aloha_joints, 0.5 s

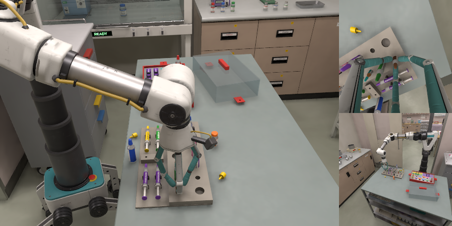R joints 67 96 -92 75 -81 67 -36, 326 -698 46, 0 0 -100, -98 -22 0, 17, tips 0 -16 199, 13 7 199, -13 8 199. Torso joints 462. Base. Camera 151 -1183 629, 26 78 -57, 94 -34 -4
[1.174, 1.684, -1.599, 1.300, -1.414, 1.171, -0.635, 0.10, 0.000, -0.016, 0.199, 0.013, 0.007, 0.199, -0.013, 0.008, 0.199, 0.462, 0.000, 0.000, 0.000]

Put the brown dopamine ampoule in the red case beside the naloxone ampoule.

[1.174, 1.684, -1.599, 1.300, -1.414, 1.171, -0.635, 0.00, 0.000, -0.009, 0.197, 0.003, 0.002, 0.196, -0.003, 0.002, 0.196, 0.462, 0.000, 0.000, 0.000]
